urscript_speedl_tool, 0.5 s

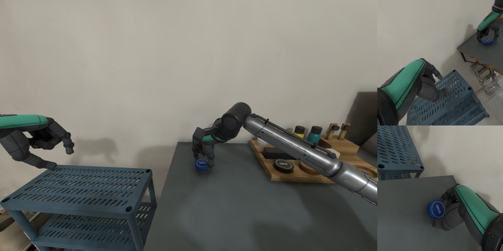R 41 314 395, 0 100 0, -57 0 82, 32, tips 15 13 124, 15 77 125, 7 43 68, -10 40 60, -21 40 55. L -293 183 260, 17 96 21, -26 25 -93, 14, tips 15 -26 124, 15 -68 125, 6 -43 74, -10 -40 66, -21 -39 60. Base. Head 6 10. Camera 342, -1 40 92, 100 2 0

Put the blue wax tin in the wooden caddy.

speedl(in_tool([-0.002, -0.001, -0.016, 0.00, 0.00, 0.00]), a=5) # right
rq_move(208) # right
set_thumb([0.000, 0.000, 0.000]) # right
set_index([0.000, 0.000, 0.000]) # right
set_middle([0.000, 0.000, -0.006]) # right
set_ring([0.000, 0.002, -0.005]) # right
set_little([-0.001, 0.003, -0.006]) # right
speedl(in_tool([0.000, 0.000, 0.000, 0.00, 0.00, 0.00]), a=5) # left
rq_move(217) # left
set_thumb([0.000, 0.000, 0.000]) # left
set_index([0.000, 0.000, 0.000]) # left
set_middle([0.000, 0.000, 0.000]) # left
set_ring([0.000, 0.000, 0.000]) # left
set_little([0.000, 0.000, 0.000]) # left
set_base([0.000, 0.000, 0.000])
set_head([0.00, 0.00])
